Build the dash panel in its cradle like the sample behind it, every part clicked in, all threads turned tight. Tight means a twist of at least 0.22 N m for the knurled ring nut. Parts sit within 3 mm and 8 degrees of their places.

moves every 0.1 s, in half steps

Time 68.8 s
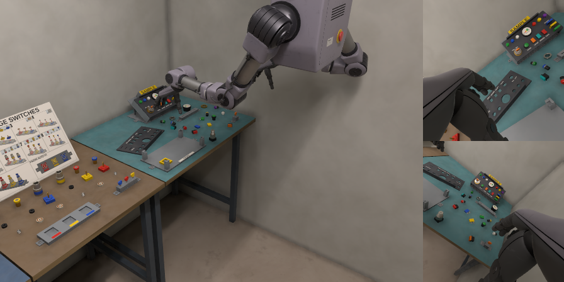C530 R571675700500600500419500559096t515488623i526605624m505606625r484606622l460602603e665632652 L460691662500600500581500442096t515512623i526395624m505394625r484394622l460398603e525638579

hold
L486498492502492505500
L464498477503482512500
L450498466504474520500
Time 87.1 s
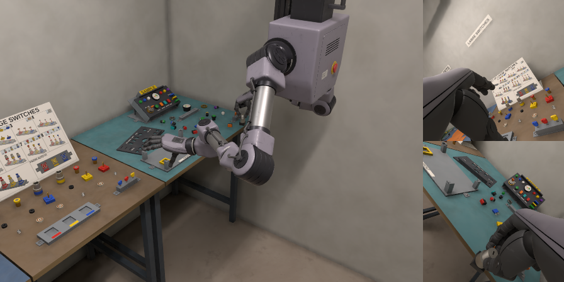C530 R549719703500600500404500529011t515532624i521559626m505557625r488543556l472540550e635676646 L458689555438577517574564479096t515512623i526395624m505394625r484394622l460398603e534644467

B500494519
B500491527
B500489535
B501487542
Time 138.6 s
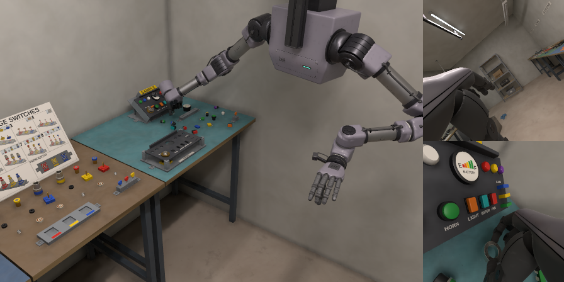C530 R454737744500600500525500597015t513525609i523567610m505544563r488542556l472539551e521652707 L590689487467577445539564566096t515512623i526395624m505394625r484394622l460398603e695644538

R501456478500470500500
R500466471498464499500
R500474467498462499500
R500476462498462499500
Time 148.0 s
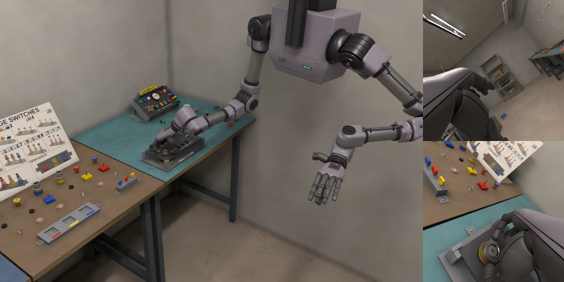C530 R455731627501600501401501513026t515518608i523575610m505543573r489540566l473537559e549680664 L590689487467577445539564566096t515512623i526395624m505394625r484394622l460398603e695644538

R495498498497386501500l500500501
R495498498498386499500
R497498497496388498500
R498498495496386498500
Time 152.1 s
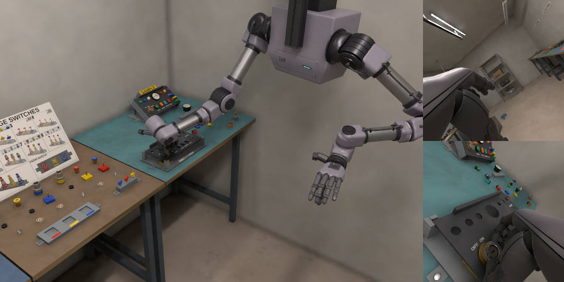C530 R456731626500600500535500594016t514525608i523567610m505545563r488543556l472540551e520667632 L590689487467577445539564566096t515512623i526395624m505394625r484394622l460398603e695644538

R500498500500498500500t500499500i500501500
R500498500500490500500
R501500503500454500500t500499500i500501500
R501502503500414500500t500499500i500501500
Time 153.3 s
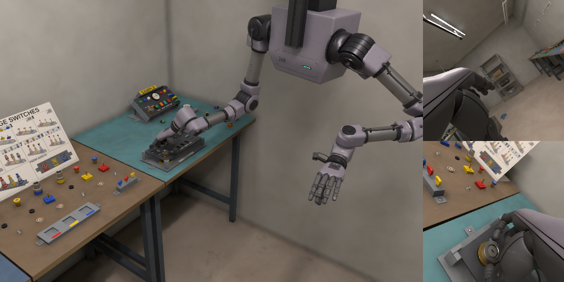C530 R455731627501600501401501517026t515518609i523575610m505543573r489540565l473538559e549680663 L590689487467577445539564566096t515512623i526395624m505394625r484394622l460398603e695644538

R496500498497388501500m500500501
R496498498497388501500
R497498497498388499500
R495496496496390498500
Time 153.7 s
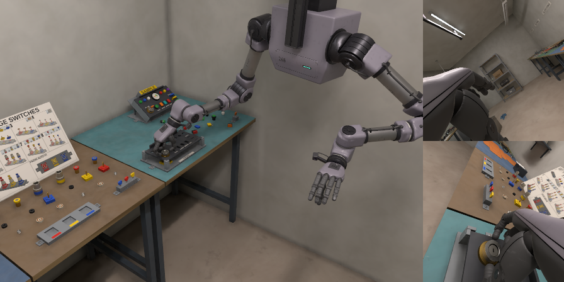C530 R454732626500600501415501448026t515518609i523575610m505543574r489540566l473538559e542675682 L590689487467577445539564566096t515512623i526395624m505394625r484394622l460398603e695644538

R495496496496388498500
R497496497496390498500
R500498496496388498500
R499496493496390498500
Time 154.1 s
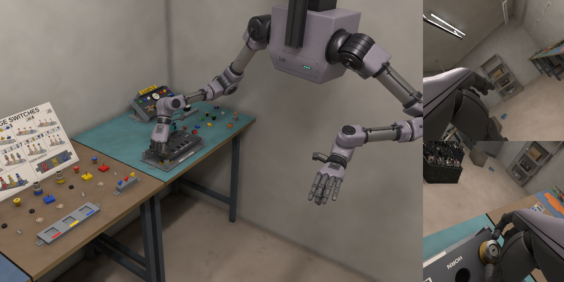C530 R454732626500600501480501402026t515518609i523575610m505543574r489540566l473538559e525668685 L590689487467577445539564566096t515512623i526395624m505394625r484394622l460398603e695644538

R501496494498390499500
R501496494499396497500t500503500i500498500
R502496496499436497500t500506500i499495500
R501496498499480497500
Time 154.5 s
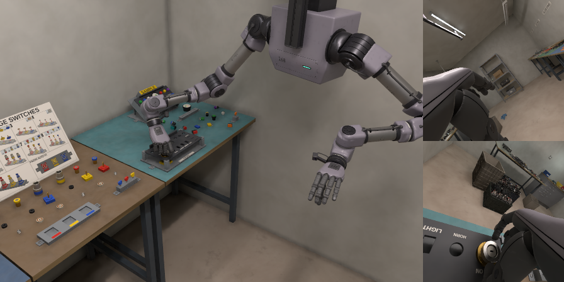C530 R454731624499600500554500416022t515520609i523573610m505543574r489540566l473538559e512665669 L589689487467576445539564566096t515512623i526395624m505394625r484394622l460398603e695644538

Ri499495500
R500500500501510498500t501497500i500495500
R498500499500548500500i500495500
R498502504502588501500t501502499i500498499
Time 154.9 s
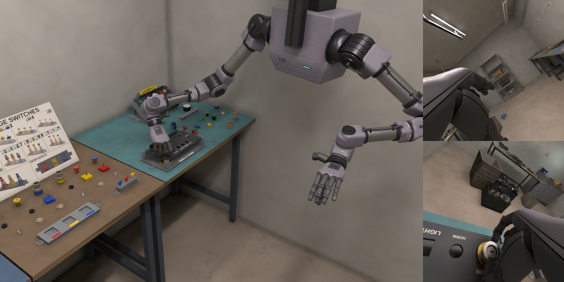C530 R454731624500600500542500409020t516520609i523567610m505543574r489540566l473538559e514665672 L589689487467577445539564566096t515512623i526395624m505394625r484394622l460398603e695644538

R501502507500608500500t501510497i500492496m500500498r500500498l500500498
R498500504499612502500t501517495i499486493m500500497r500500497
R497500503499612502500t502516495i499484492m500500497l500500497
R500500504499612502500t502517494i499482491m500500497r500500497
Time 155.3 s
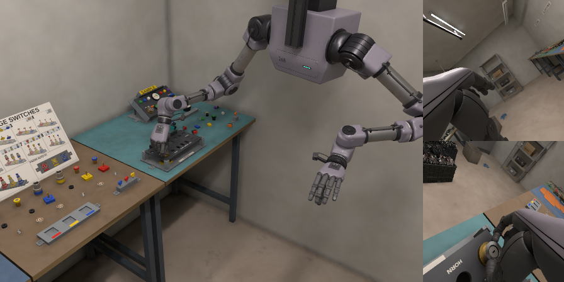C530 R454731626501600501464501407016t515524608i523567609m505543571r489540563l473538557e530670686 L590689487467577445539564566096t515512623i526395624m505394625r484394622l460398603e695644538

R501500503499614502500t502518494m500500497r500500497l500500498
R501500503501612503500t502517494m500500497l500500498
R501500503501612503500m500500497r500501497l500500498
R503502503501612503500
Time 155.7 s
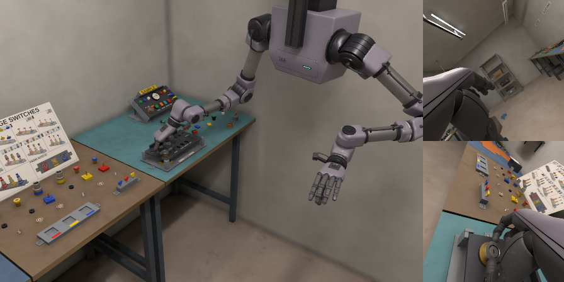C530 R454731626501600499407501464015t515525608i523567610m505543568r489541560l473538554e546677677 L590689487467577445539564566096t515512623i526395624m505394625r484394622l460398603e695644538

R503502503504614502500m500500497r500501497l500501498
R504502502504612502500
R504502502504612502500
R504500502503612499500t503517494m500501498r500501499l500501498
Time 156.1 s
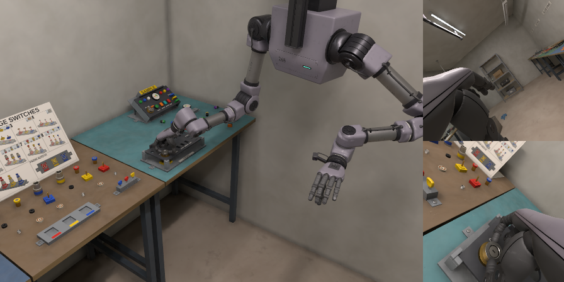C530 R455731626500600499406501535015t515525608i523567610m505543565r488542557l473539553e548680657 L590689487467577445539564566096t515512623i526395624m505394625r484394622l460398603e695644538

R504500500503612499500
R504500500503612499500
R503500497503612499500
R503500497503612499500
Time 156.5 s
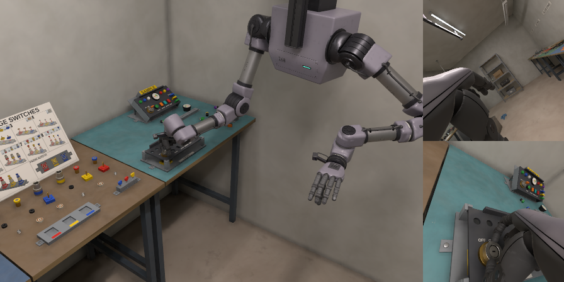C530 R455731626500600499474501596016t515525608i523567610m505544563r488542556l472540551e534675640 L590689487467577445539564566096t515512623i526395624m505394625r484394622l460398603e695644538

R503500497503610499500
R502500496503604499500
R503500499500566500500
R503500499500524500500
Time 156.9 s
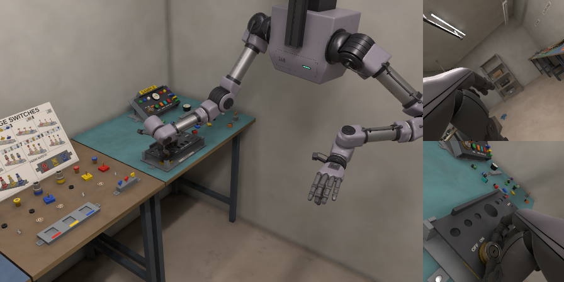C530 R455731625500600500541500591016t515525608i523567610m505544563r488542556l472540551e518666632 L589689487467577445539564566096t515512623i526395624m505394625r484394622l460398603e695644538

Rt504515495i499483491m500501499r500501499l500501500
R502500501t503516494i498482490
Rt502513496i499485493
R500500500500498500500t500505499i499495498m500499501r500499501
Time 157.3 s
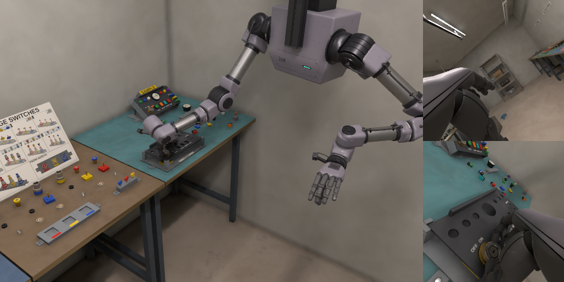C530 R456731625500600500543500590016t516524608i523566610m505545562r488543555l472540551e518666632 L590689487467577445539564566096t515512623i526395624m505394625r484394622l460398603e695644538

Rt499500500i500501500l500499500
R500500500500496500500t499499500
R502500501500490500500i500501500
R502502501500452500500t500499500i500501500
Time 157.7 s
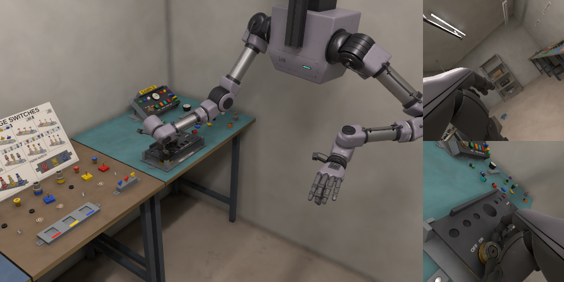C530 R455731626500600500541500591018t515523609i523568611m505544563r488542556l472540551e519666632 L590689487467577445539564566096t515512623i526395624m505394625r484394622l460398603e695644538

R501502503500412500500t500497500i500503500
R503502503500392500500t500492500i501508499m500500503r500499503l500499502
R498500504499388502500t500494500m500500506r500499505l500499504
R496498505499386502500t500497499i500504499m500499507r500499505l500499506
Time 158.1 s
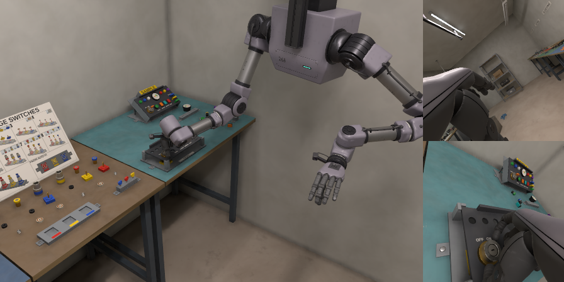C530 R456732626501600500468500595028t515517609i523575610m505544566r488541559l473539553e535676640 L590689487467577445539564566096t515512623i526395624m505394625r484394622l460398603e695644538

R496498505499388502500t500501500m500500506r500499505l500499505
R497500503499388502500i500499500m500500505r500499505l500499504
R495500502499386502500
R495498502499386502500l500500502
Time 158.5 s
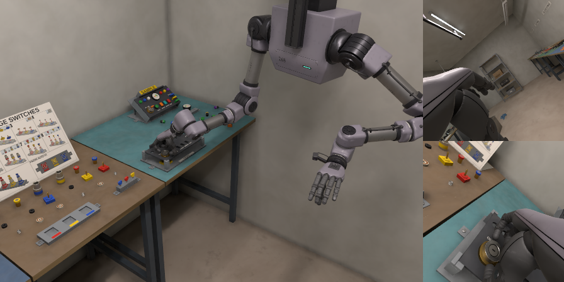C530 R455732626501600500409501541027t515517609i524575610m505544573r489540565l473537558e548680657 L590689487467577445539564566096t515512623i526395624m505394625r484394622l460398603e695644538

R496498500497388501500
R495498498497386501500
R495496498497388501500
R495496498498388499500
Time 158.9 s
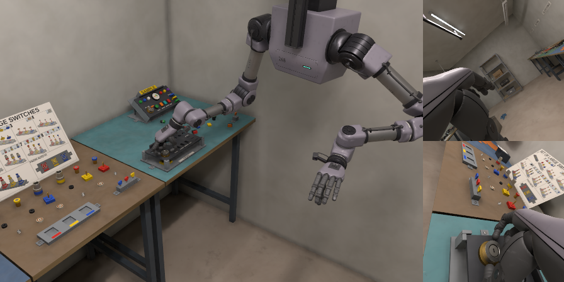C530 R454732626501600501405501470027t515518609i523575610m505544574r489540566l473538560e546677677 L590689487467577445539564566096t515512623i526395624m505394625r484394622l460398603e695644538

R497498497498388499500
R497496497496388498500
R498496495496388498500
R495496496496388498500
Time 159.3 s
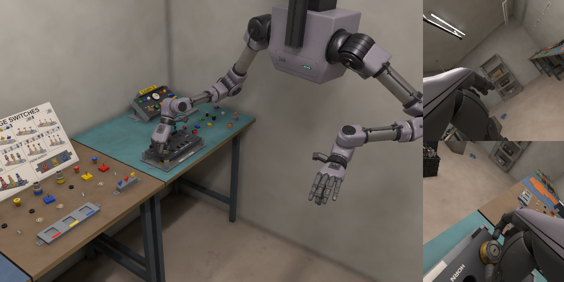C530 R454732626500600502459502409027t515518609i523575610m505544574r489540566l473538560e530670686 L590689487467577445539564566096t515512623i526395624m505394625r484394622l460398603e695644538

R498496495496388498500
R501494494496388498500
R502496495498394499500t501503500i500498500
R502496496499432497500t500506500i499495500
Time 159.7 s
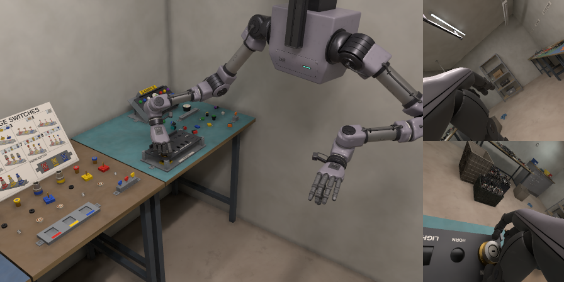C530 R454732625499600500538500408026t515518609i523575610m505544574r489540566l473538560e514666672 L590689487467577445539564566096t515512623i526395624m505394625r484394622l460398603e695644538

hold
R501500503501498498500t500504500i500495500
R500500500500510500500t500497500i499495500
R498500499500548500500i500495500
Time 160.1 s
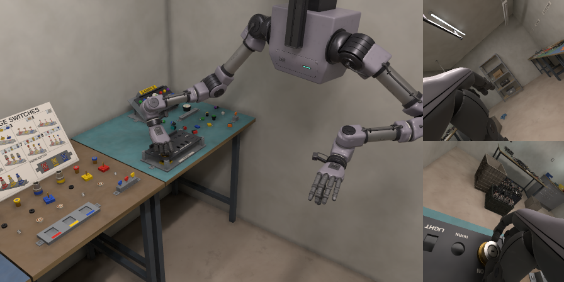C530 R454731625500600500553500415019t515522609i523568610m505544574r489540566l473538560e512665669 L590689487467577445539564566096t515512623i526395624m505394625r484394622l460398603e695644538

R498502504502590501500i499495500
R499502506500610500500t501507498i500495497m500500499r500500499l500500499
R500500504499610502500t501515496i499489494m500500497r500500497l500500497
R498500504499610502500t502519494i499485491
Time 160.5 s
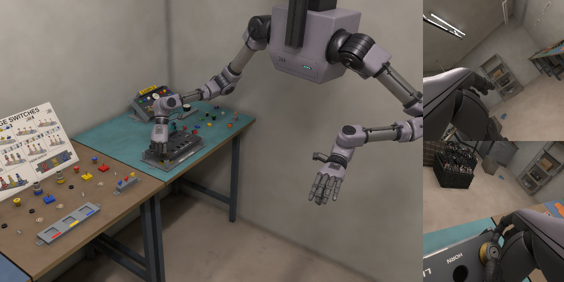C530 R454732625501600501483501401017t515523608i523566609m505544573r489540565l473538558e526668685 L590689487467577445539564566096t515512623i526395624m505394625r484394622l460398603e695644538

R498498504499612502500m500500497r500500497
R500498504499612502500t503518494i499482491m500500497r500500497l500500498
R500498504501614503500m500500497l500500498
R500500504501614503500m500500497r500500497l500500498
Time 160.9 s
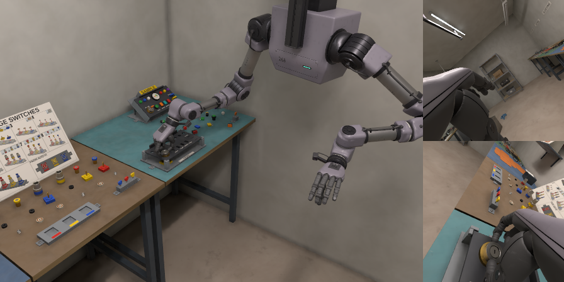C530 R454732626501600500416501446016t515524608i523567610m505544569r489540561l473538556e543676681 L590689487467577445539564566096t515512623i526395624m505394625r484394622l460398603e695644538

R503500503503614503500i499481489m500500497l500500498
R503500503504610502500m500500497r500501497l500501498
R504500502502612501500
R504500502502614501500m500500497r500501498l500501498
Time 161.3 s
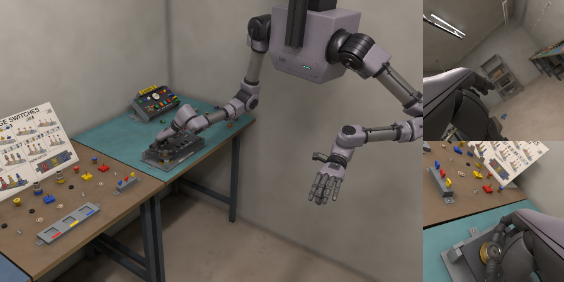C530 R454732626501600499401501515015t515525608i523567610m505544565r488541558l473538553e549680662 L590689487467577445539564566096t515512623i526395624m505394625r484394622l460398603e695644538

R504500500503612499500
R504500500503614499500
R504500500503610499500m500501499r500501499l500501499
R505500498503614499500
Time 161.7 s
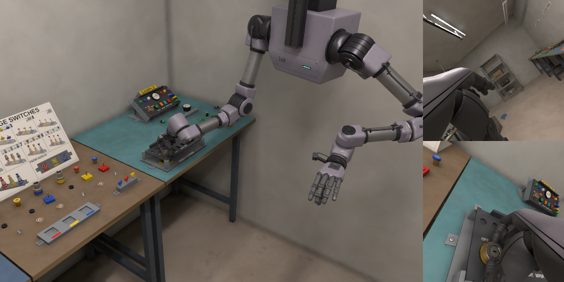C530 R455732626500600499445501583015t515525608i523567610m505544563r488542557l473539552e539677643 L590689487467577445539564566096t515512623i526395624m505394625r484394622l460398603e695644538

R505500498503612499500
R503500497500610500500
R503498497500602500500
R503498497501566498500
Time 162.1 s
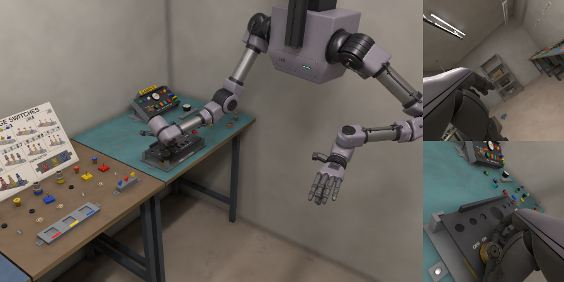C530 R455732626500600500532500595016t515525608i523567610m505545562r488542556l472540551e521668633 L589689487467577445539564566096t515512623i526395624m505394625r484394622l460398603e695644538

R503498499501524498500
R503500499500504500500
hold
hold
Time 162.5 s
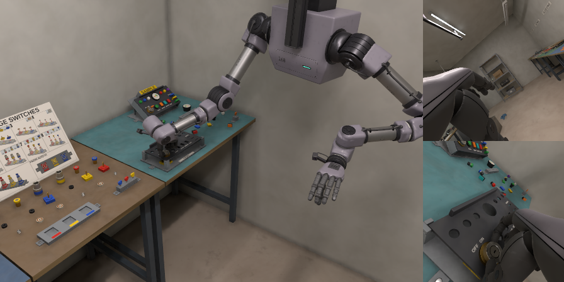C530 R455732626500600500543500590016t515524608i523567610m505545562r488542556l472540551e518666632 L589689487467577445539564566096t515512623i526395624m505394625r484394622l460398603e695644538

Rt502513496i499485492
R503500499500496500500t501504499i500495498
Rt500499500i500501500
R503500499499488502500
R500500500499452502500t500499500i500501500
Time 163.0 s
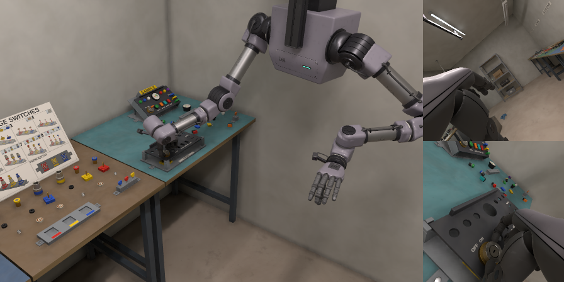C530 R456731626500600500540500592018t515523609i523568611m505545562r488542556l472540551e519666632 L589689487467577445539564566096t515512623i526395624m505394625r484394622l460398603e695644538

R501502503500410500500t500499500i500501500
R500502504500390500500t499496500i500503500
R498500504499388502500t500493500i501508499m500499503r500499503l500499502
R496498505499386502500m500499506r500499505l500499504
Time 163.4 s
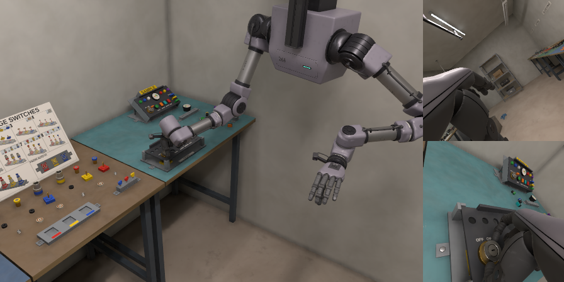C530 R456732626501600500469501595024t515519609i523572611m505544563r488542556l472540551e535676640 L590689487467577445539564566096t515512623i526395624m505394625r484394622l460398603e695644538

R496500505499386502500t500498500i500504499m500500507r500499506l500499504
R496498505499386502500t500501500i500500499m500500506r500499506l500499505
R495496502499386502500i500499500m500500506r500499505l500499504
R496498500499386502500l500499503
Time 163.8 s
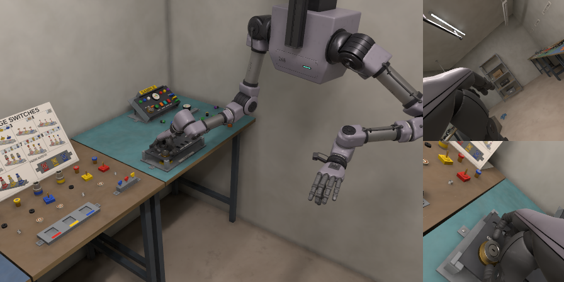C530 R455732627502600500409502541027t515517609i524576609m505544571r489540564l473538557e548680657 L590689487467577445539564566096t515512623i526395624m505394625r484394622l460398603e695644538

R496498500498386504500l500500502
R496496500497384503500m500500501r500500501l500500501
R495496498497386501500
R495496496497388501500
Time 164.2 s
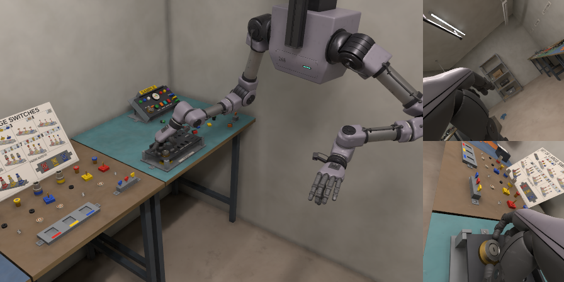C530 R454732627501600501408502460026t515518609i523575610m505544574r489540566l473538559e546677677 L590689487467577445539564566096t515512623i526395624m505394625r484394622l460398603e695644538

R495496496497386501500
R497494497497388501500
R498494495496384500500
R498494495496386500500
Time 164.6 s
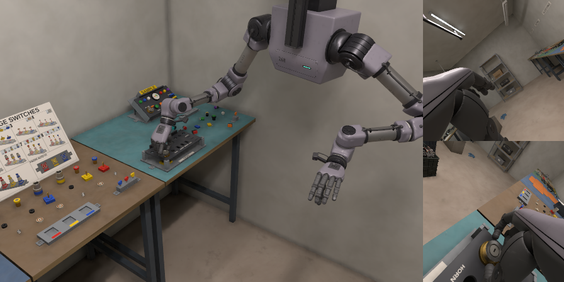C530 R454732626501600501468502405026t515518609i523575610m505544574r489540566l473538559e530670686 L590689487467577445539564566096t515512623i526395624m505394625r484394622l460398603e695644538

R498494495497386501500
R500496496498388499500
R500496496498396499500t500503500i500498500
R500496496498434499500t500506500i499495500
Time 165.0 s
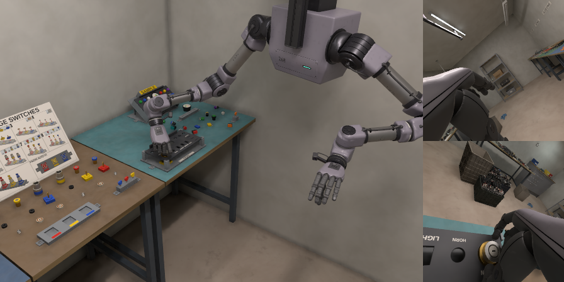C530 R454732625500600500546500411026t515518609i523575610m505544574r489540566l473538559e513665671 L590689487467577445539564566096t515512623i526395624m505394625r484394622l460398603e695644538

hold
Ri499495500
R500500500500510500500t500497500i499495500
R498502499500548500500i500495500
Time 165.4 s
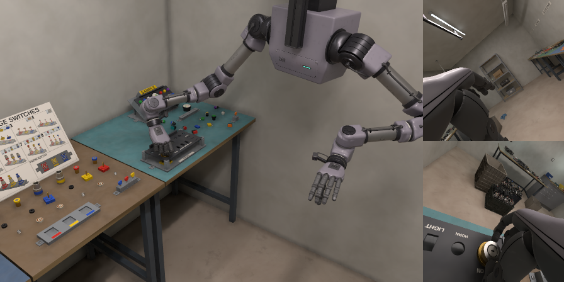C530 R454731625500600500553500415019t515522609i523569610m505544574r489540566l473538559e512665669 L590689487467577445539564566096t515512623i526395624m505394625r484394622l460398603e695644538

R498502504502588501500i500495500
R501502507500610500500t501507498i500495497m500500499r500500499l500500499
R499500506499614502500t501514496i499489494m500500497r500500497l500500497
R498500504499612502500t502519494i499485491
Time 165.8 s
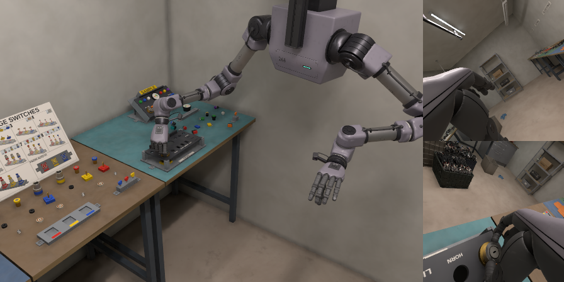C530 R454732625501600501482501402017t515523608i523566609m505544573r489540565l473538558e526668685 L590689487467577445539564566096t515512623i526395624m505394625r484394622l460398603e695644538

R498498504499610502500m500500497r500500497
R500498504501612503500t503518494i499482491m500500497r500500497l500500498
R500500504501612503500t503517494m500500497l500500498
R500500504501614503500m500500497r500500497l500500498
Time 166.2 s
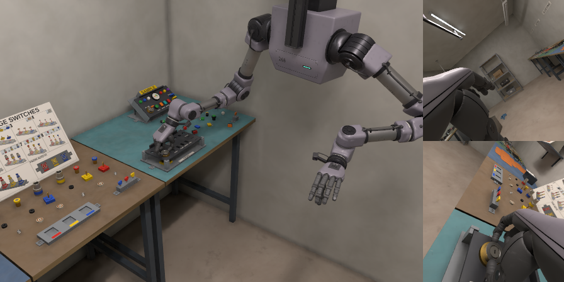C530 R454732626502600500416501446016t514524608i523567610m505544569r489540561l473538555e543676681 L590689487467577445539564566096t515512623i526395624m505394625r484394622l460398603e695644538

R502500505503612503500m500500497l500501498
R503500503504612502500i498481489m500500497r500501497l500501498
R504500502504614502500
R504500502502612501500m500500497r500501498l500501498
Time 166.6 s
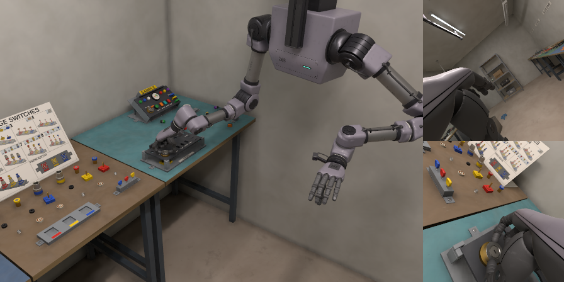C530 R455732626501600499403501526015t514524608i523567610m505544565r488541558l473539553e549680661 L590689487467577445539564566096t515512623i526395624m505394625r484394622l460398603e695644538

R504500502502612501500
R504500500502610501500
R504500500502610501500m500501499r500501499l500501499
R505500498503612499500
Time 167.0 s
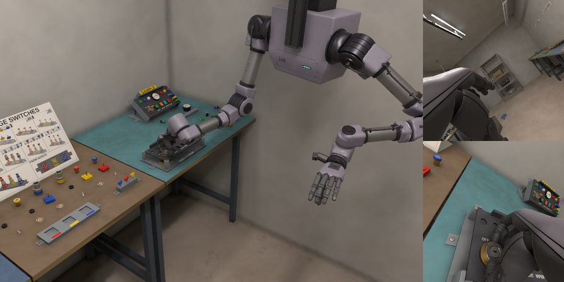C530 R455732626500600499453501588016t514524608i523567610m505544563r488542557l472540551e539677643 L590689487467577445539564566096t515512623i526395624m505394625r484394622l460398603e695644538

R505500498501614498500
R505500498500610500500
R503498497503602499500
R503498497501566498500
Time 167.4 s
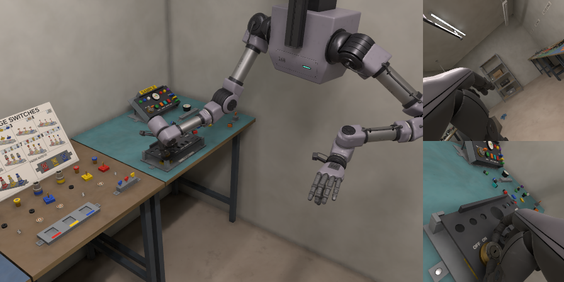C530 R455732626500600500533500594016t514524608i523567610m505545563r488542556l472540551e520667632 L589689487467577445539564566096t515512623i526395624m505394625r484394622l460398603e695644538

R503498499500522500500
R504500500500504500500t504515495i498483490
Rt504516494i498482489
Rt504517494i498481489
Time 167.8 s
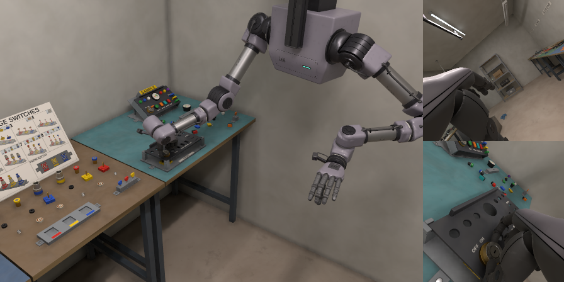C530 R455732626500600500543500590016t514524608i523567610m505545563r488542556l472540551e518666632 L589689487467577445539564566096t515512623i526395624m505394625r484394622l460398603e695644538

Rt503513496i499485492
R503500499500498500500t501504499i500495498
Rt499500500i500501500
R503500499500496500500t499499500
